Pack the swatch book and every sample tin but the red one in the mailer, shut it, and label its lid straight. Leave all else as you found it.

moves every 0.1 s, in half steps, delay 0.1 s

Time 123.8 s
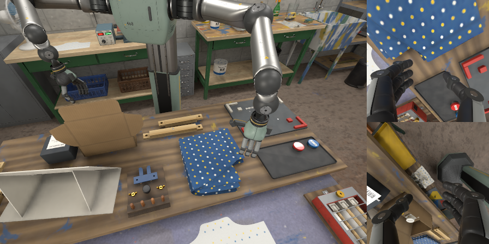C545 R359642444517598495526500597062t500459645i523539647m500539647r477539647e310542506 L569650366502600504535496594062t500540645i523461647m500461646r477461646e569548431

B499502500
B495509500
B490518500
L507500504 B485526499
B481534499
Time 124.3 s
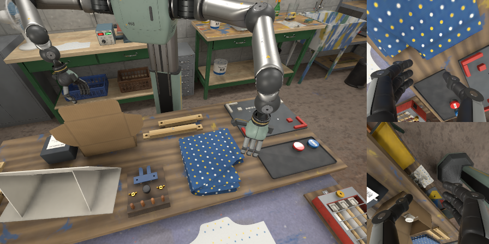C545 R360642445517598495526500597062t500459645i523539647m500539647r477539647e314542507 L570650367502600504535495594062t500540645i523461647m500461646r477461646e574548433

B477542500
B474547500
B471551500
B469555499
B467558499
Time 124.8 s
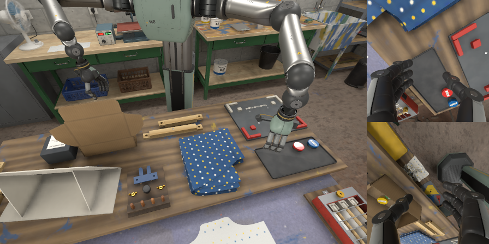C545 R389642452517598495526500597062t500459645i523539647m500539647r477539647e340542514 L599650374502600504535496594062t500540645i523461647m500461646r477461646e599548439

B467558499
B467559500
B469556500
B470554500
B473549499
